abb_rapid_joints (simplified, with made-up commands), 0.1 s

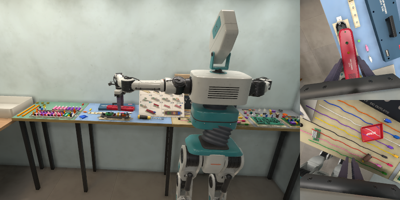R joints 80 41 -86 130 -97 93 -107, 320 -130 99, 0 0 -100, 28 -96 0, 12. L joints 122 93 -126 75 90 -87 63, 335 657 99, -1 -2 -100, 99 -16 0, 58. Torso joints 382. Base. Camera -1080 388 712, 93 2 -35, 3 -100 2
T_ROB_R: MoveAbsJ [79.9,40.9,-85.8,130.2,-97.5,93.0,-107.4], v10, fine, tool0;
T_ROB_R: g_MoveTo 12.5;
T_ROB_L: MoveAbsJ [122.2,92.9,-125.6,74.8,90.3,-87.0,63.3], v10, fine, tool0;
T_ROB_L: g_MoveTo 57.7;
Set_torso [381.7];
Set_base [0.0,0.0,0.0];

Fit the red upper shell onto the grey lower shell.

T_ROB_L: MoveAbsJ [117.8,87.5,-127.9,62.7,95.7,-81.7,62.9], v500, fine, tool0;
T_ROB_L: g_MoveTo 47.7;
Set_base [0.0,-0.1,0.0];
